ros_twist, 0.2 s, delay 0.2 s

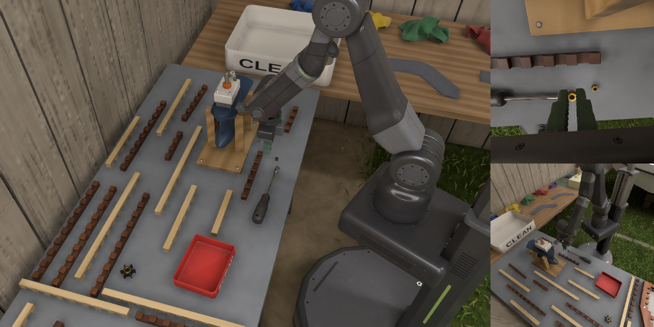R 473 58 86, -1 0 -100, 42 -91 0, 9. Base. Camera -104 867 1115, 43 -52 -74, -77 -64 0

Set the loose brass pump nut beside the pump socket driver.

twist: {linear: {x: -0.002, y: 0.001, z: -0.105}, angular: {x: 0.00, y: 0.01, z: -0.01}}
gripper: {position: 0.000}
cmd_vel: {linear: {x: 0.000, y: 0.000}, angular: {z: 0.00}}
